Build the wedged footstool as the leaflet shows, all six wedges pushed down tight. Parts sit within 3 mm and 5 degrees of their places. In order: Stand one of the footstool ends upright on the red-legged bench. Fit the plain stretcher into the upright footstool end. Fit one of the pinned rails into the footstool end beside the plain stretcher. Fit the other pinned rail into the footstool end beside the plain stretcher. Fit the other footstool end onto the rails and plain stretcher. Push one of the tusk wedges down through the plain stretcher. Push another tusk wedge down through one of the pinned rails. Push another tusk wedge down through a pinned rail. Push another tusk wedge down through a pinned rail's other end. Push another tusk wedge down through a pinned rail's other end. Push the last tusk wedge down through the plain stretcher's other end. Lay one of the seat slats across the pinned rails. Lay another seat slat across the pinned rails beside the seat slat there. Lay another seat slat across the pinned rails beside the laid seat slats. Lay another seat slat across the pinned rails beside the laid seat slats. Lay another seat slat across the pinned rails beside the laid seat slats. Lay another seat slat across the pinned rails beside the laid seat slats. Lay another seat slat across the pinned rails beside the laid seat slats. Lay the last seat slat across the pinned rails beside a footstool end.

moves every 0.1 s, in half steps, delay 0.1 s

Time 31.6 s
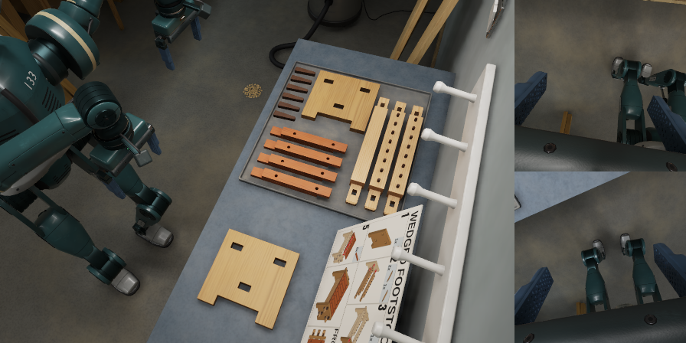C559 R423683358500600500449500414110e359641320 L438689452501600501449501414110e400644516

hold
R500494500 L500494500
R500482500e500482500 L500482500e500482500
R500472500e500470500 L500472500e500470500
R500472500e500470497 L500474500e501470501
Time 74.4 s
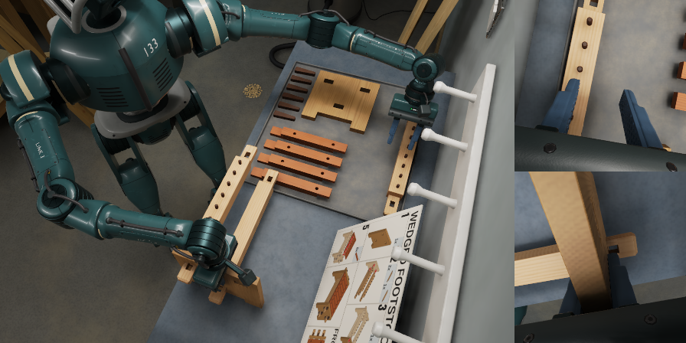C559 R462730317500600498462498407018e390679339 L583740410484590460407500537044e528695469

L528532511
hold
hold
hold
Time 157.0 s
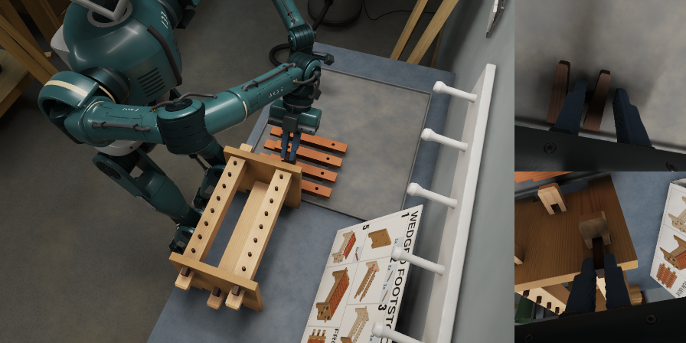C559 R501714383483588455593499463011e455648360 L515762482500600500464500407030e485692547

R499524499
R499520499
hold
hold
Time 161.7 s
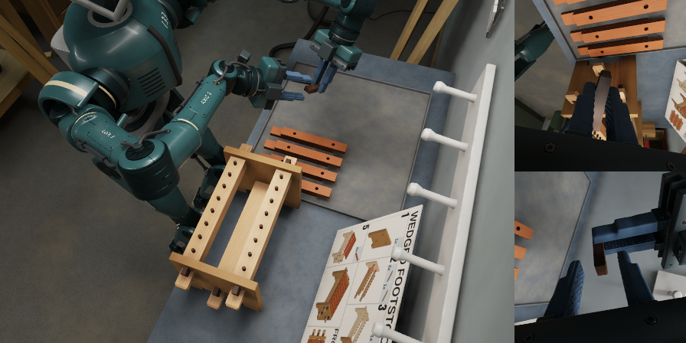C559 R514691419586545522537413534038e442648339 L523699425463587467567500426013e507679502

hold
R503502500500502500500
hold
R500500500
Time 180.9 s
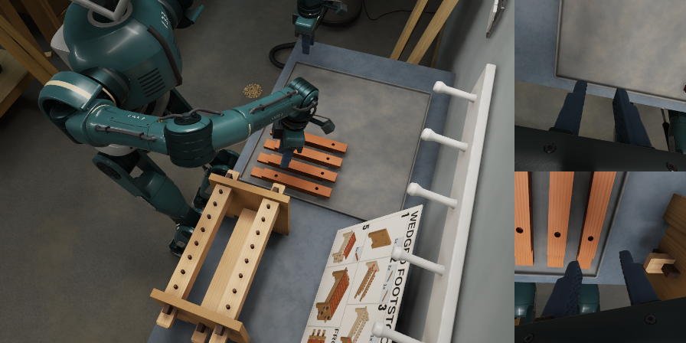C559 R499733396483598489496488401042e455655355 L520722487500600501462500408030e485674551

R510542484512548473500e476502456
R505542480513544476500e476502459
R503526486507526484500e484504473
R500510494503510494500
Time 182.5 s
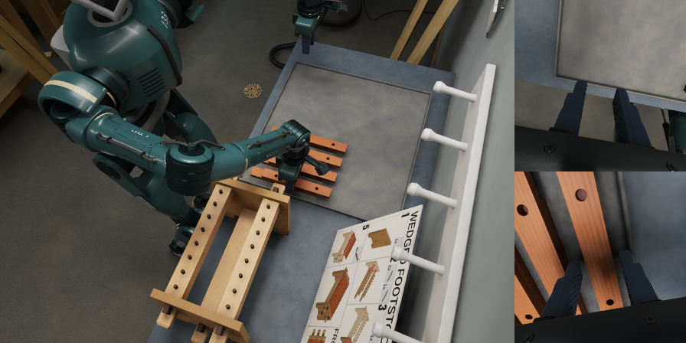C559 R505756391500600500461499408042e454666349 L520722487500600501462501408030e485674551

R500500500500500500460
R500500500500500500463
hold
hold
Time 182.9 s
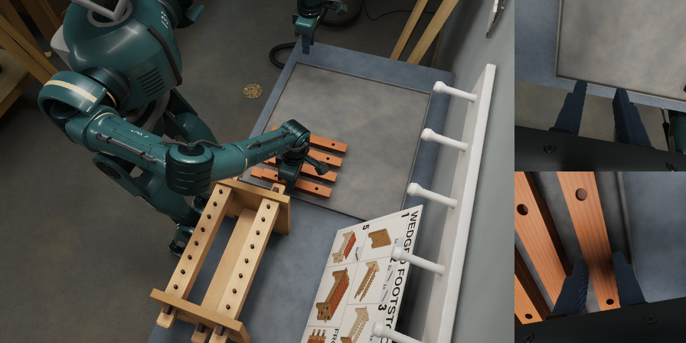C559 R505756391500600500461500408027e454666349 L520722487500600501462501408030e485674551

hold
R499464501e496474499
R497424500e486448492
R494396500e479436487
R489390500e474438486
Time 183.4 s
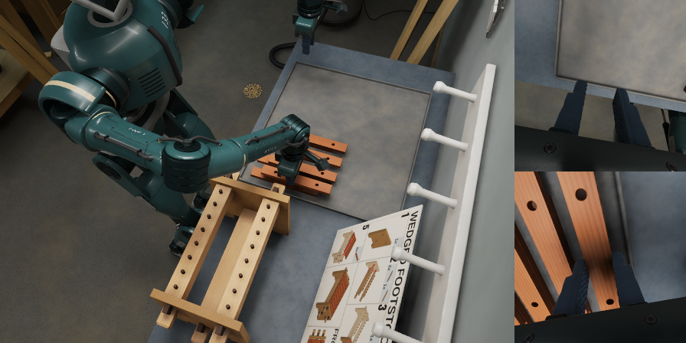C559 R505745391500600500461500408027e451657348 L520722487500600501462501408030e485674551

R487388499e472440486
R486386497e470444488
R483388495e466444489
R479392487500498500500e462448485
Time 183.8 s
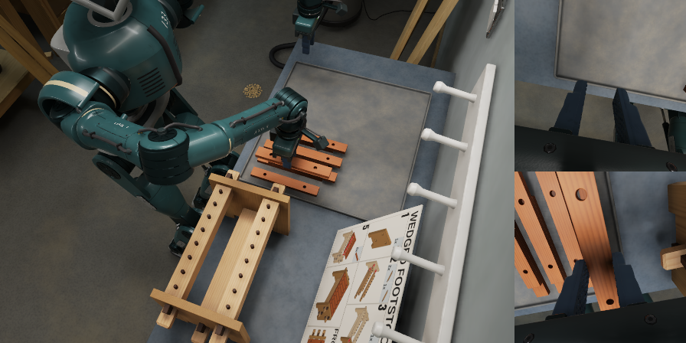C559 R502722391500600500461500408027e445645345 L520722487500600501462501408030e485674551

R470404465e450456471
R457420441
R448450418
R447474406
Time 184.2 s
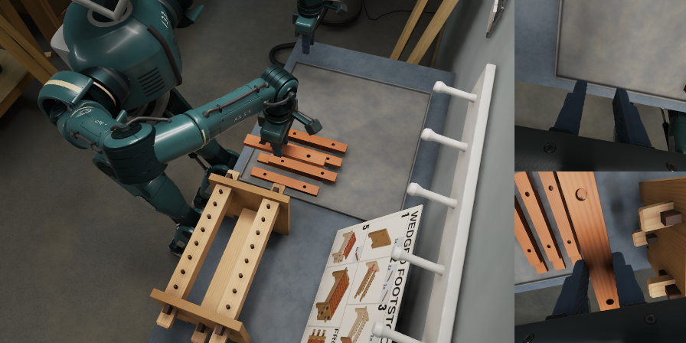C559 R494703382501600500462500407027e432638336 L520722487500600501462500408030e485674551

R444494400e420508441
R445500399e417512447
R442500399e416518451
R444500400
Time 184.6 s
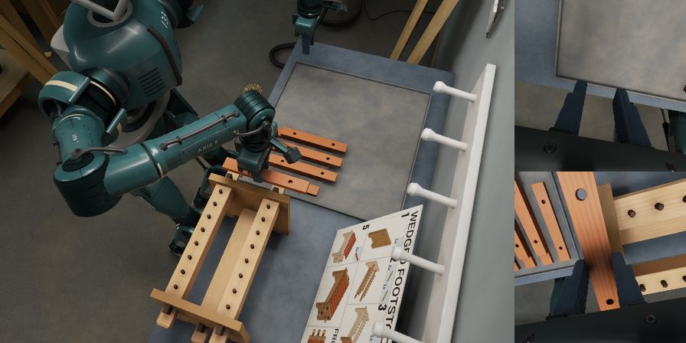C559 R483701361501600500462501407027e415641324 L520722487500600501462500408030e485674551

R445500399
R445502399
R444500400499500501500e423530475
R442500399e423530481
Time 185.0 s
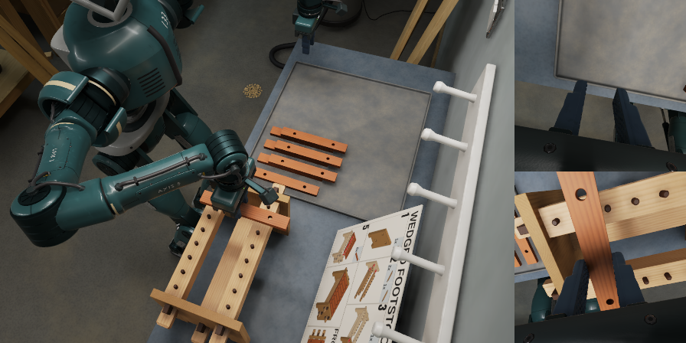C559 R471701340500600501463501407027e397648316 L520722487500600500462500408030e485674551

R445500399e431534485
R445500399e438534489
R445500399
R445502402
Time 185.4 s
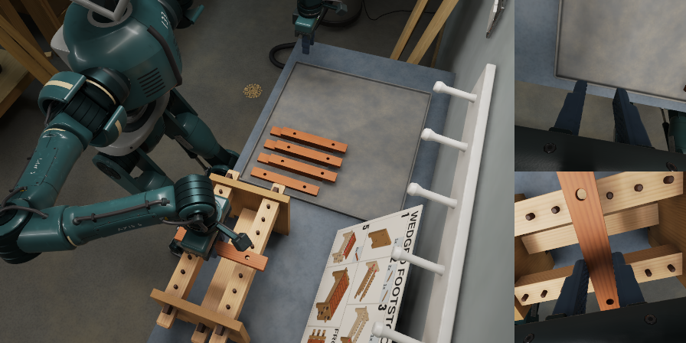C559 R459701319500600501463501407027e383656314 L520722487500600501462500408030e485674551

R455516417
R468526438
R484522465
hold
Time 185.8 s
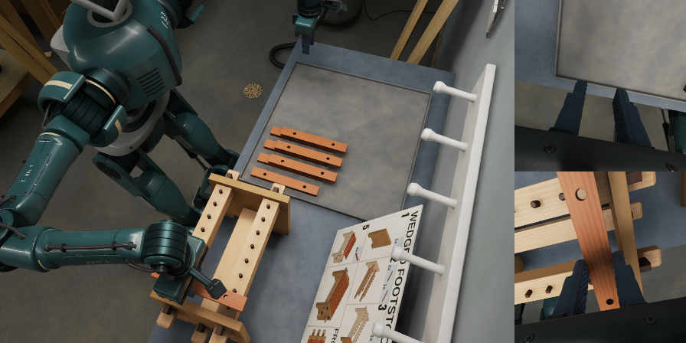C559 R451705303500600501463501407027e377661313 L520722487500600501462501408030e485674551

hold
hold
hold
R503512503500498500500
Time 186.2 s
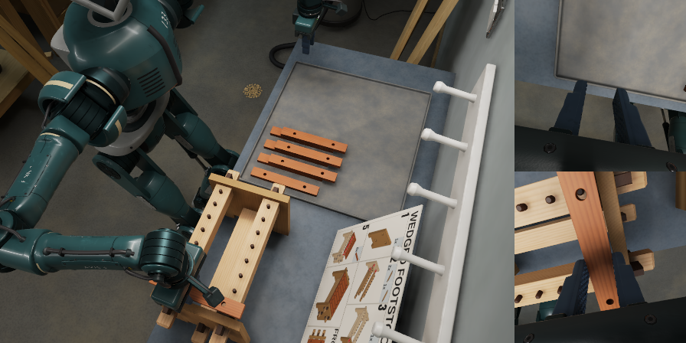C559 R450706302500600500463500407027e377661313 L520722487500600501462501408030e485674551

R506524506
R504528504500498500500
R504522501500498500500
R503518500
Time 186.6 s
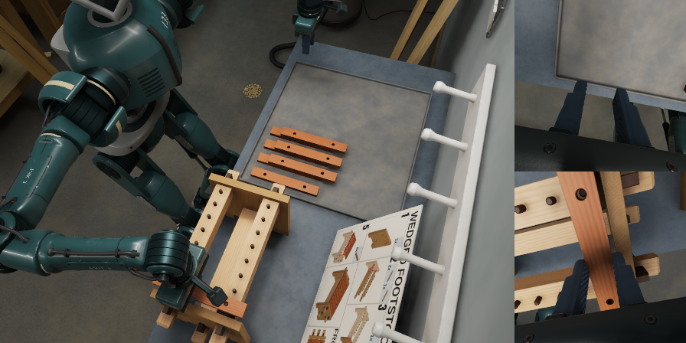C559 R451710303500600500464500407027e378662313 L520722487500600501462501408030e485674551

R500516500
R500510500
hold
hold
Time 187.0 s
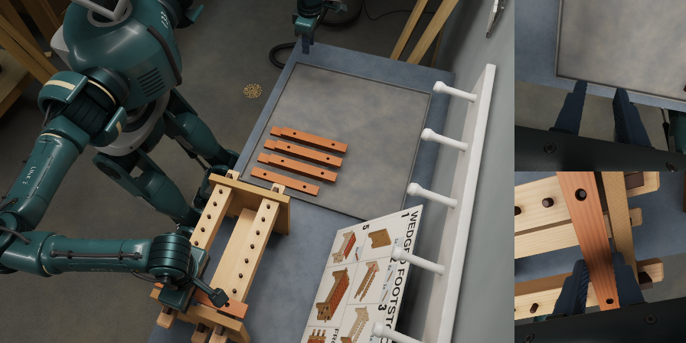C559 R451713303500600500464500407027e378662313 L520722487500600501462501408030e485674551

hold
R500500500500500500510
R500500500500500500509
hold
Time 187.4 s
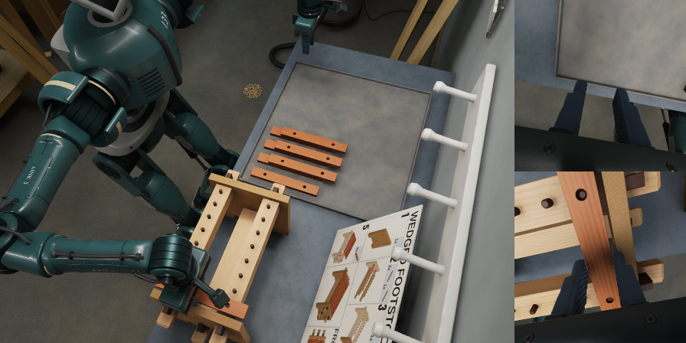C559 R452713303500600500464500407036e378662313 L520722487500600501462501408030e485674551

hold
R504488510
R512468528
R525464555500500500506e520472503
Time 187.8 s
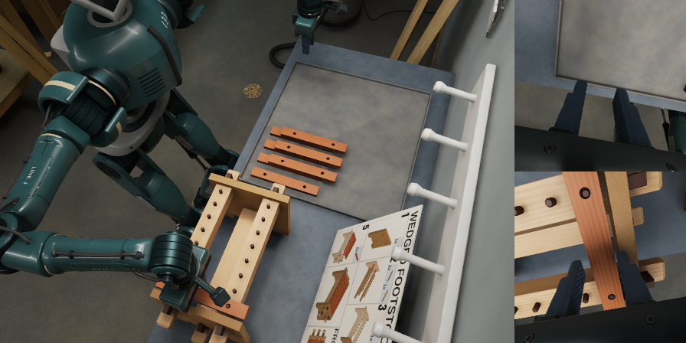C559 R453710306500600500464500407036e379661313 L520722487500600501462501408030e485674551

R538478582
R545494600
R546500604
R545500606501502499500e557466508
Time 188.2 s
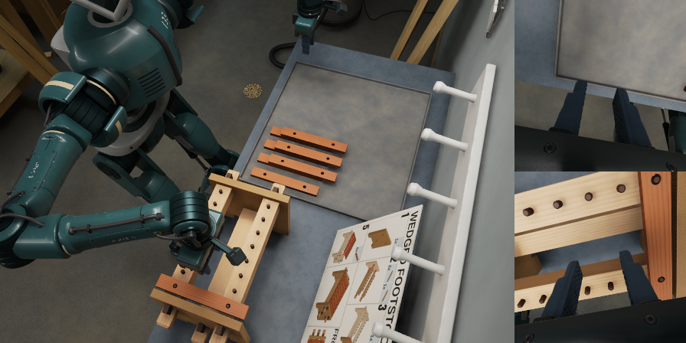C559 R461707325499600500464499407042e387655314 L520722487500600501462501408030e485675551

R548500606e564462512
R546500604e569462518
R546500604e575466523
R546498604501502499500e578468529
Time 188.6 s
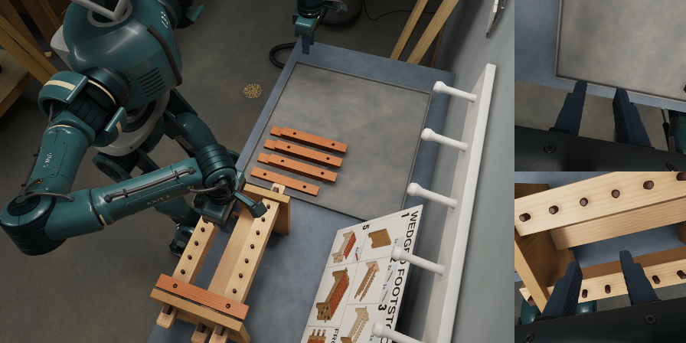C559 R471707347500600500463500407042e402647318 L520722487500600501462501408030e485674551

R546498604e581468535
R546500604e584472540
R546500604e585476547
R546502604e584480554
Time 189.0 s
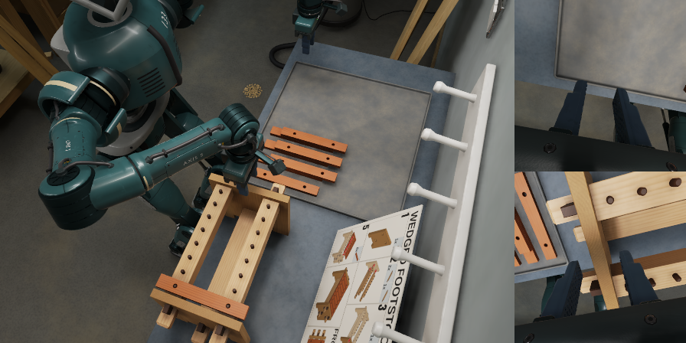C559 R480707369500600500462500407042e420641326 L520722487500600501462501408030e485674551

R546500604501502499500e581482560
R545514600e578492563
R542536592
R533564572
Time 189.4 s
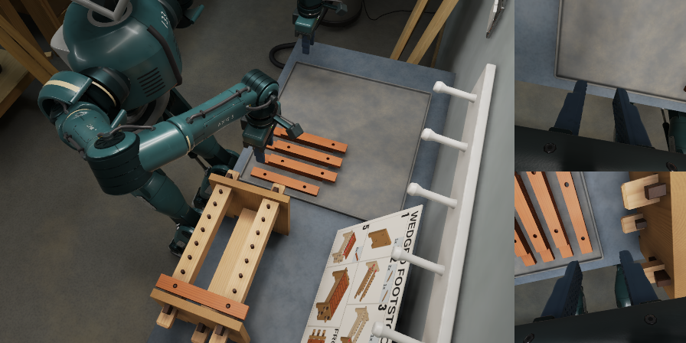C559 R488709387500600500461500408042e433638336 L520722487500600501462501408030e485674551

R523588545
R513606521e541544521
R506614506e533548512
R503608500e527550507
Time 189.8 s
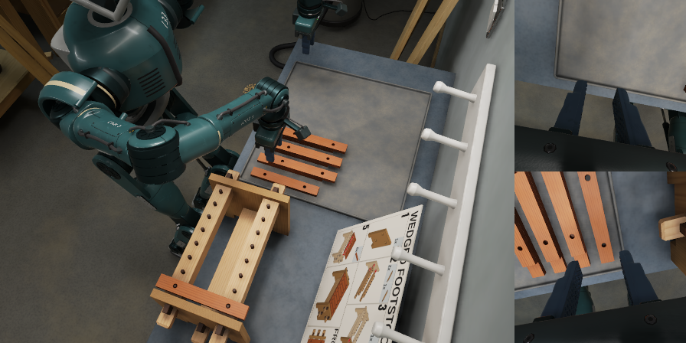C559 R493731396500600500461500408042e446648345 L520722487500600501462501408030e485674551

R501594499e523548505
R501566499
R501530499
R500506500
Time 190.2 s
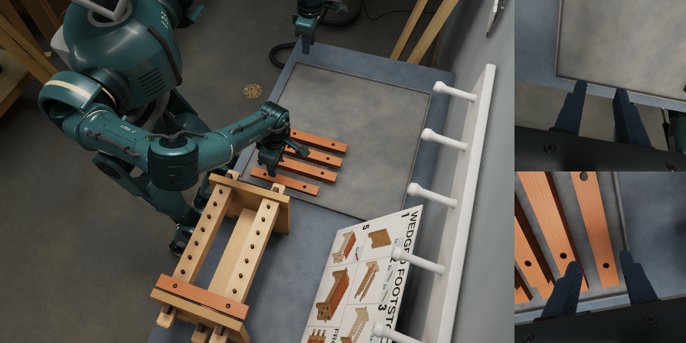C559 R493745396500600500461500408042e450655346 L520722487500600501462501408030e485674551

hold
hold
R508522494
R514544491
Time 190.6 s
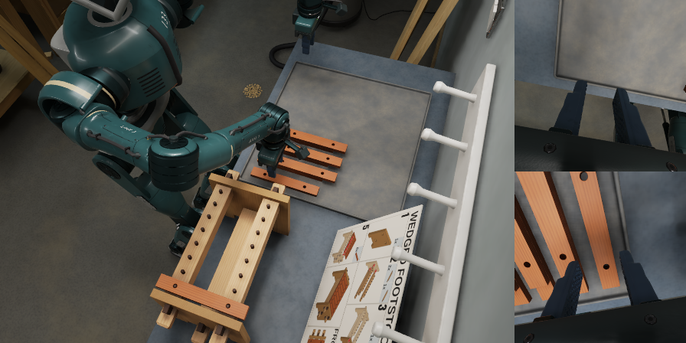C559 R494746396501600500461500408042e450656346 L520722487500600501462501408030e485674551

R515554493
R514546494
R507538496
R501530499
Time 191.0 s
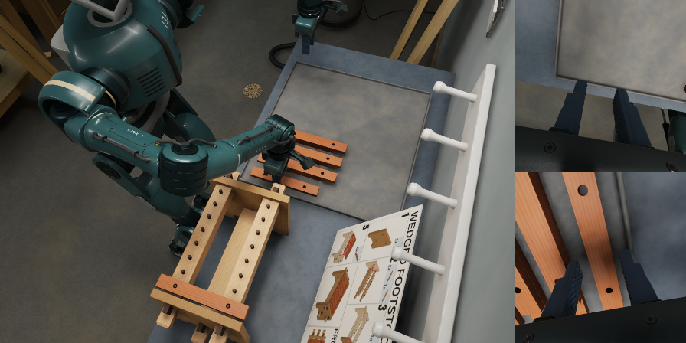C559 R497756394500600500461500408042e452663347 L520722487500600501462501408030e485674551

R500518500
hold
hold
R500500500500500500460
R500500500500500500460
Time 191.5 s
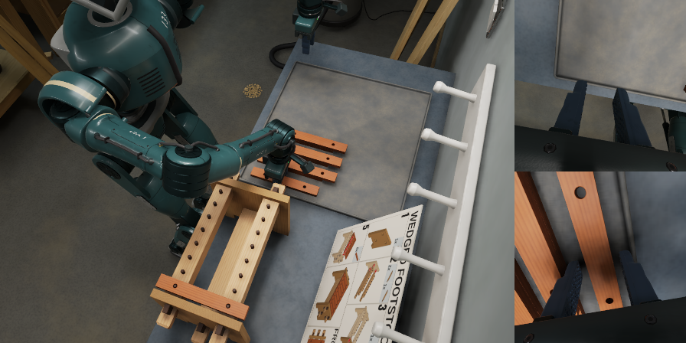C559 R497759394500600500461500408042e453665348 L520722487500600501462501408030e485674551

R500500500500500500460
R500500500500500500467
hold
hold
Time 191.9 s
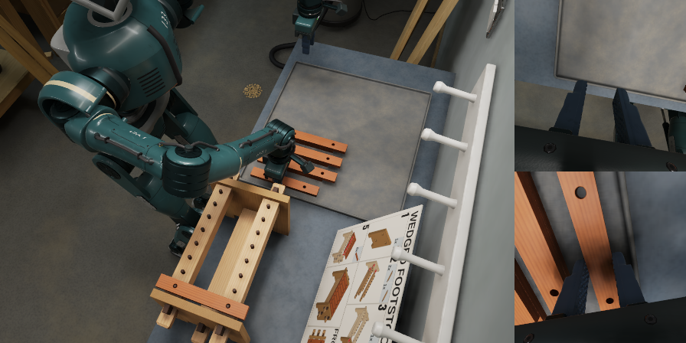C559 R497759394500600500461500408027e453665348 L520722487500600501462501408030e485674551

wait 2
R500464500e496476499
R500430500e487452493
R497404500e480442489
R494398500e476444487
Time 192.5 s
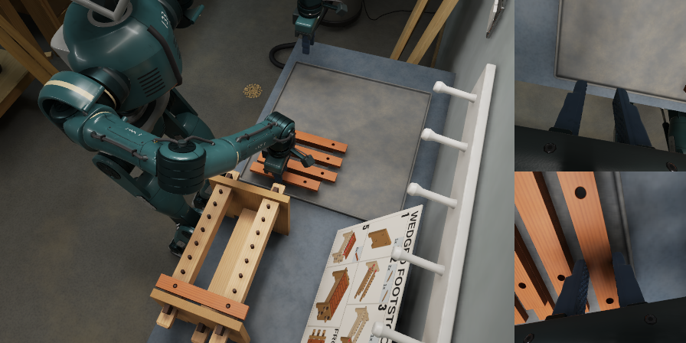C559 R496746394501600500461500408027e450657346 L520722487500600501462501408030e485674551

R496392499e474446489
R496392499e473448490
R493392496500498500500e470444493
R489396492
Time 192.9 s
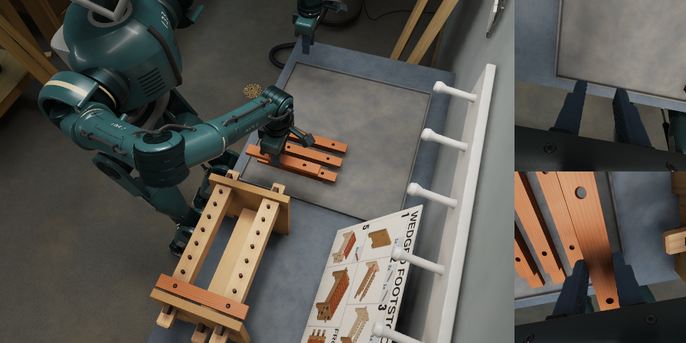C559 R495727394501600500461500408027e446648344 L520722487500600501462501408030e485674551

R483402475
R473416454
R464440431
R458462414499498501500e429492447
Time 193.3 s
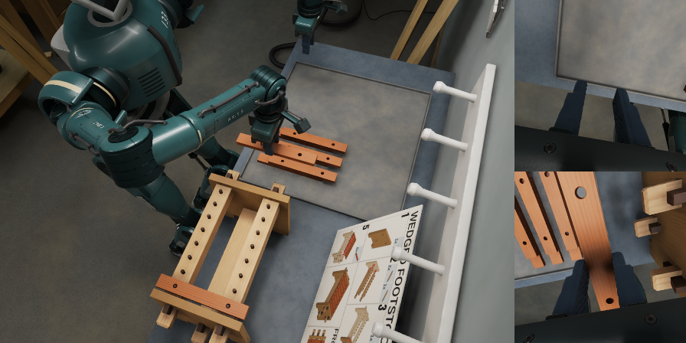C559 R490706385501600500462501407027e433639337 L520722487500600501462500408030e485674551

R454484404e423502444
R452496403e422512446
R452502403e422520448
R454500401e420524453
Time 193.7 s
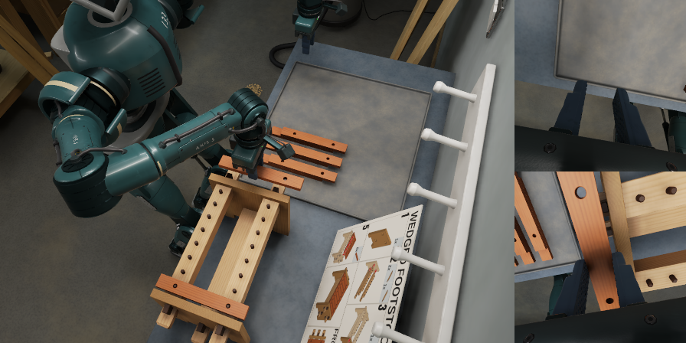C559 R481704367501600500463500407027e421640328 L520722487500600501462500408030e485674551

R454500401e420526458
R454500401e422528465
R452500403e422532471
R452500403e425534477
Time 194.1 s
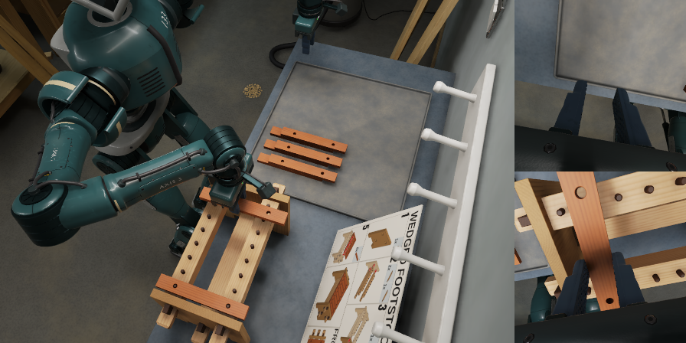C559 R470704344501600500463501407027e400647317 L520722487500600501462500408030e485674551

R454500401e431534482
R454500401e435534486
R454500404499498501500e442532491
R454504407e448532493
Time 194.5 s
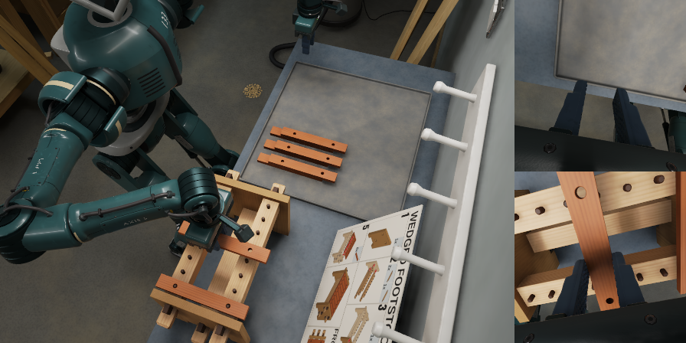C559 R460704324501600500464501407027e386655314 L520722487500600500462500408030e485674551

R462516421e462528496
R474526441
R488520469
R496508490
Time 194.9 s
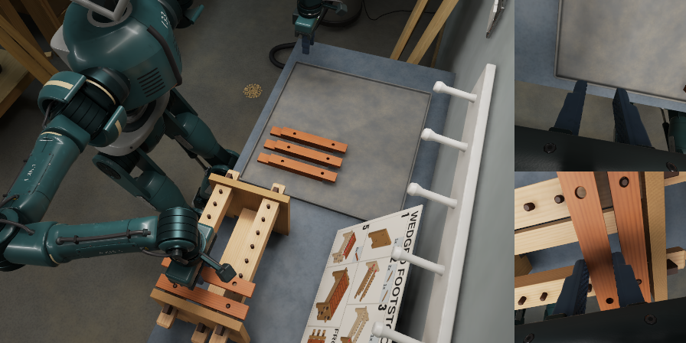C559 R454708311500600500464500407027e380659313 L520722487500600501462501408030e485674551

hold
hold
R500510500
R499520501
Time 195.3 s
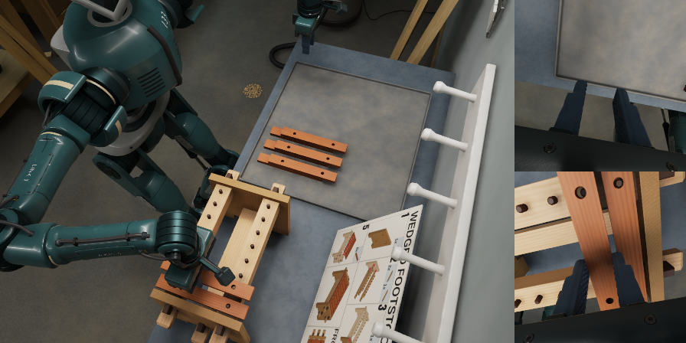C559 R454709311500600500464500407027e380660313 L520722487500600501462501408030e485674551

R497524500
R500518500
R500510500
hold
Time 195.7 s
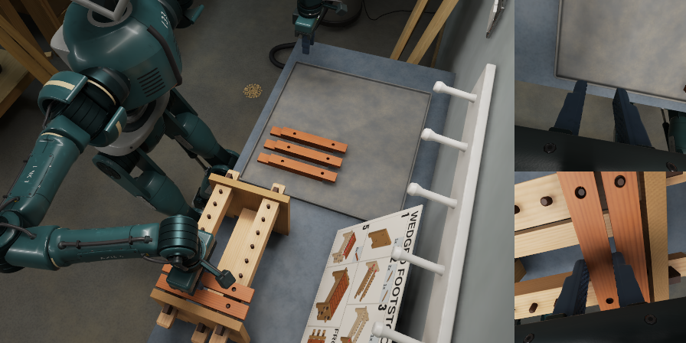C559 R454713311500600500464500407027e379661313 L520722487500600501462501408030e485674551

hold
R500500500500500500510
R500500500500502500509
hold
hold
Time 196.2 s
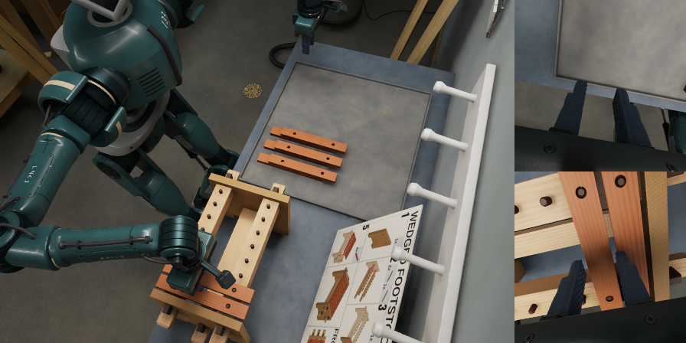C559 R454713311500600500463500407036e379661313 L520722487500600501462501408030e485674551

R501498504
R509480517
R519462535500500500506
R535468562
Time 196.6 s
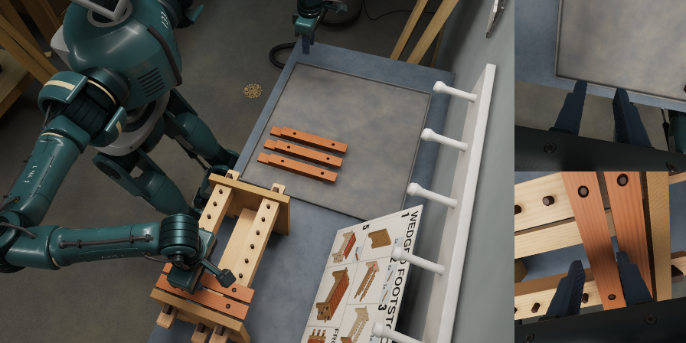C559 R455710313500600500463500407036e381659313 L520722487500600501462501408030e485674551

R546486584e551462505
R550500594e561460509
R550500597e564462512
R550500597e571466516
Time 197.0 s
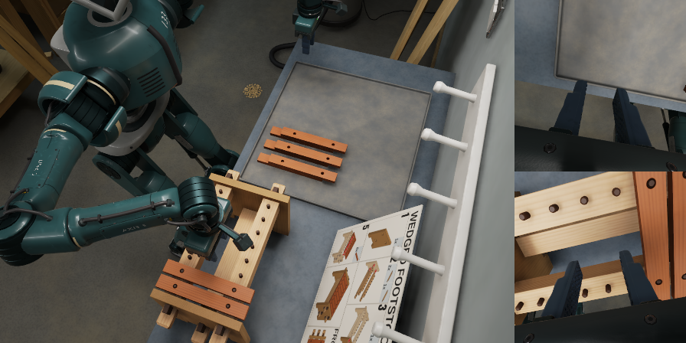C559 R463707328500600499463499407042e390653314 L520722487500600501462501408030e485674551

R550498597e575466521
R550500597e578468526
R550498597501502499500e578470532
R552498596e581476537
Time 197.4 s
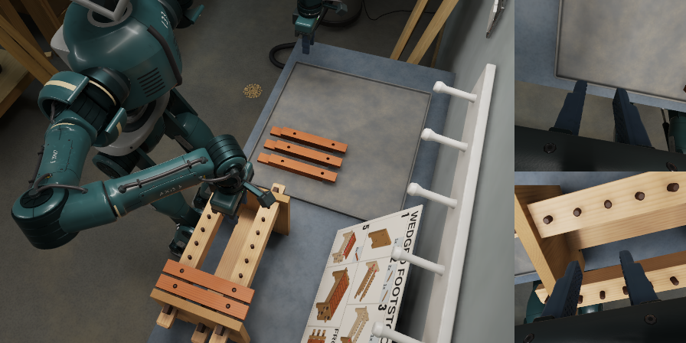C559 R475707351500600499463499407042e410644321 L520722487500600501462501408030e485674551

R552498596e581478543
R552500596e581480549
R550500597e578484554
R549504596e577490559
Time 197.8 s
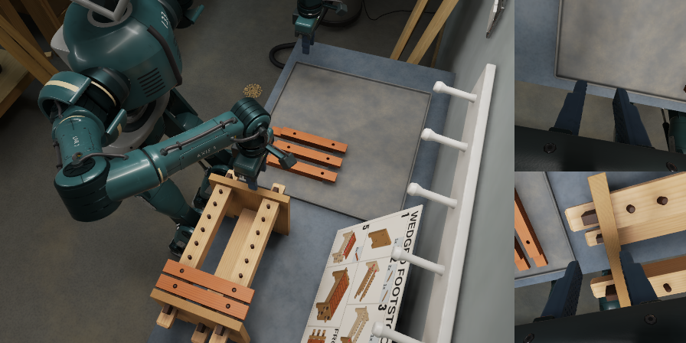C559 R486707371500600499462499407042e427640331 L520722487500600501462501408030e485674551

R550512594e576496563
R550530589e573508563
R546550579501502499500e567522557
R540572565e560534550
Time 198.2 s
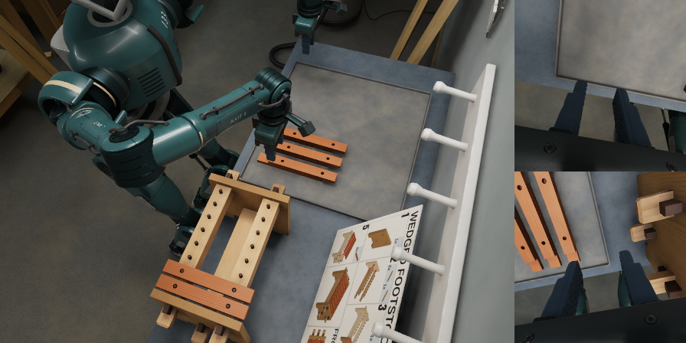C559 R496711391500600499462499408042e443641345 L520722487500600501462501408030e485674551

R534586548e553542543
R529596537e546550536
R526598528e541554532
R521590524e533554527
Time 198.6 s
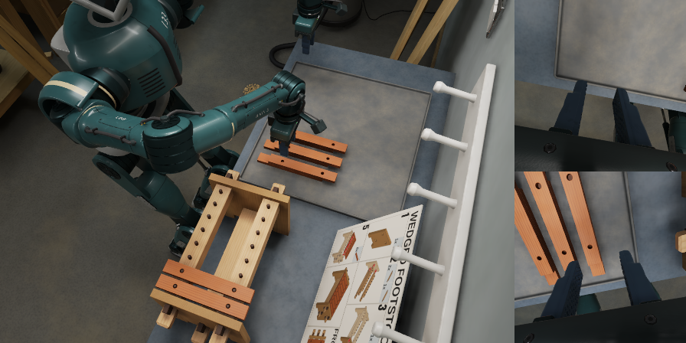C559 R503729401500600500461500408042e453651353 L520722487500600501462501408030e485674551

R517574520e526544525
R510544510
R504514504
hold
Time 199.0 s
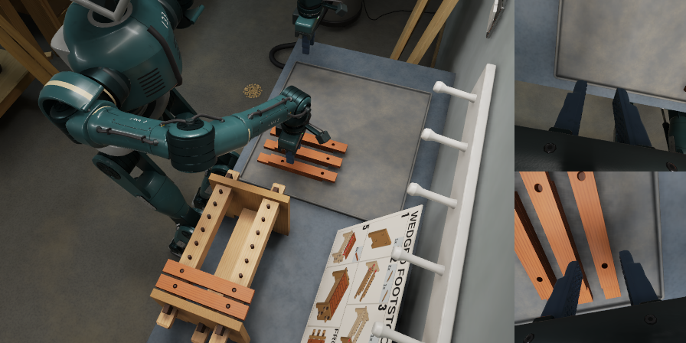C559 R506742404500600500461500408042e457658357 L520722487500600501462501408030e485674551

R500500500
R501504499
R508522494
R515542493501498501500
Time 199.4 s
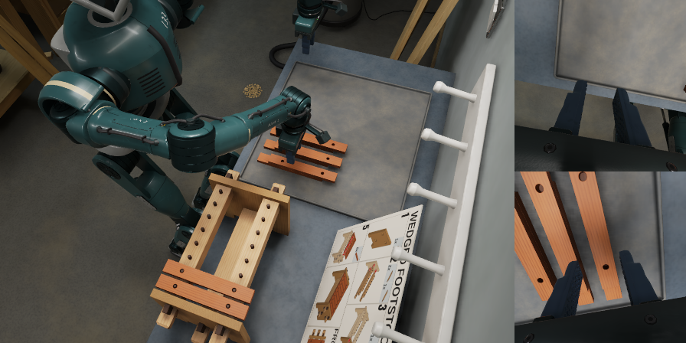C559 R507742404501600500461500408042e457659357 L520722487500600501462501408030e485674551

R517552494
R514548494
R507538496
R501530499
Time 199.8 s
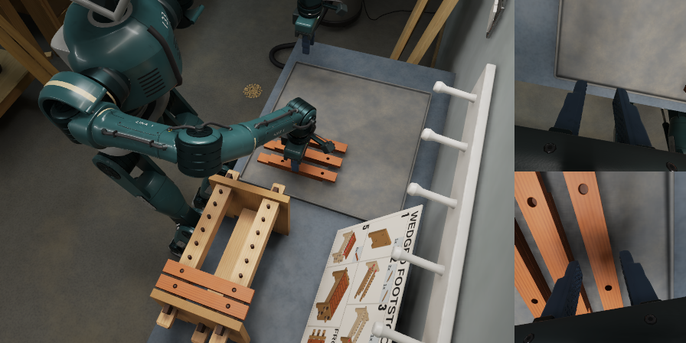C559 R510752403500600500462500408042e459666359 L520722487500600501462501408030e485674551

R500518500
hold
hold
R500500500500500500460
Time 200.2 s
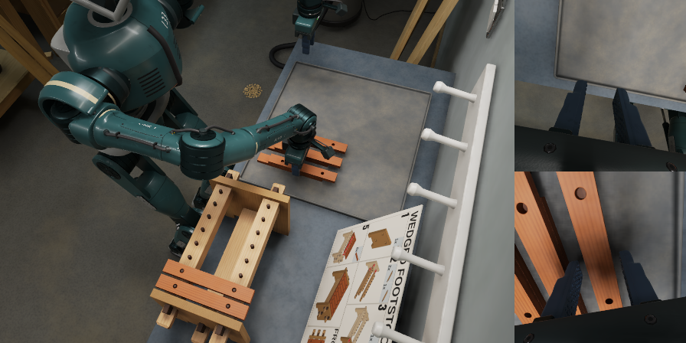C559 R510756403500600500462500408042e459668359 L520722487500600501462501408030e485674551

R500500500500500500460
R500500500500500500460
hold
hold
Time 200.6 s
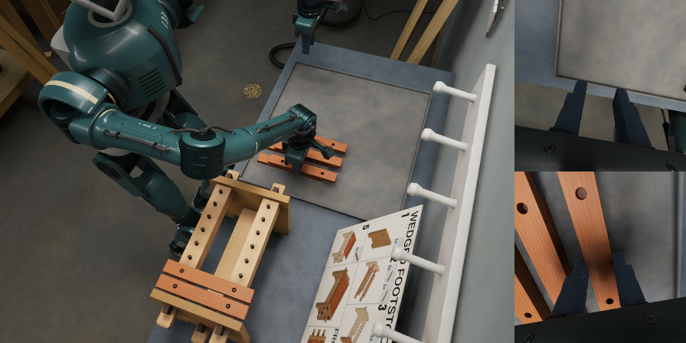C559 R510756403500600500462500408027e459668359 L520722487500600501462501408030e485674551

hold
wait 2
R499464499e494472494
R496426496e489448489
R490400487e479436476
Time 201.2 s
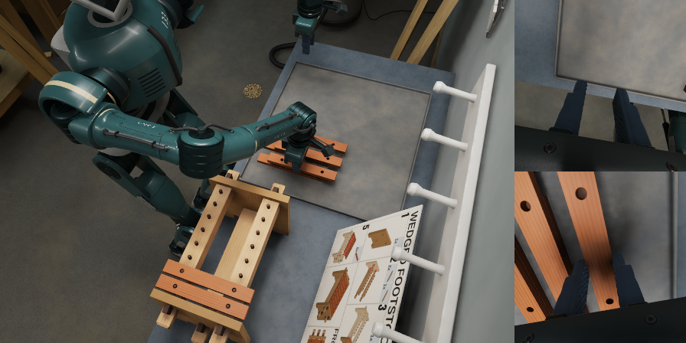C559 R510748402500600500462500408027e458662358 L520722487500600501462501408030e485674551

R480398480e471436469
R477394475e464436465
R474394472e462440468
R473396468e457446466
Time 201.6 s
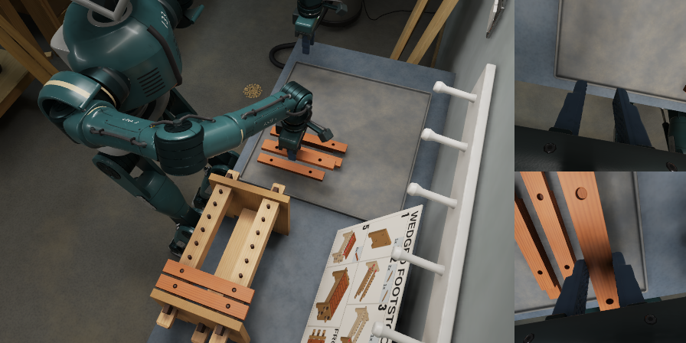C559 R505726398500600500462501408027e451649351 L520722487500600501462500408030e485674551

R470400462499498501500e453450465
R463412449e446458458
R456428434e436466448
R448452418e429480438
